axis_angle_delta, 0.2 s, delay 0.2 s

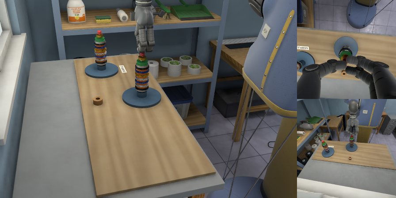R 613 -131 234, 0 0 -100, -18 98 0, 0, tips 0 -11 159, 15 8 160, -15 8 160. Base. Camera 732 974 668, -11 -85 -51, -99 12 2

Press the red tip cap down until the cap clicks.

position: 0.1 0.0 -1.8; thumb: 0.0 1.7 -1.1; index: 0.0 -1.4 -0.8; middle: 0.0 -1.5 -0.8
